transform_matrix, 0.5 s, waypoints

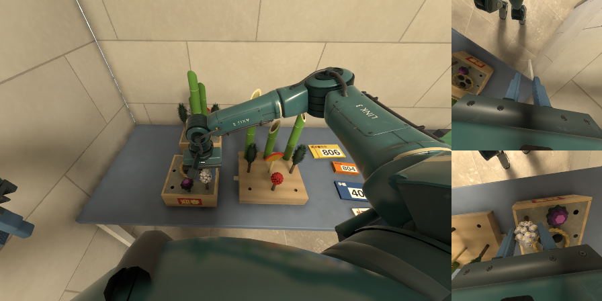R 440 -92 158, 0 0 -100, 30 95 0, 43. L 320 259 345, 0 0 -100, 1 100 0, 24. Base. Head -22 46. Camera 104 -30 633, 64 -26 -72, -38 -93 0
right matrix: -0.953 0.303 0.005 0.440 0.303 0.953 -0.001 -0.092 -0.005 0.001 -1.000 0.158; gripper: 0.043
left matrix: -1.000 0.009 -0.002 0.320 0.009 1.000 -0.005 0.259 0.002 -0.005 -1.000 0.345; gripper: 0.024
base: 0.000 0.000 0.000
head: -0.385 0.801

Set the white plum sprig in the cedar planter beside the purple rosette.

right matrix: -0.953 0.302 0.007 0.440 0.302 0.953 0.000 -0.092 -0.007 0.003 -1.000 0.154; gripper: 0.041
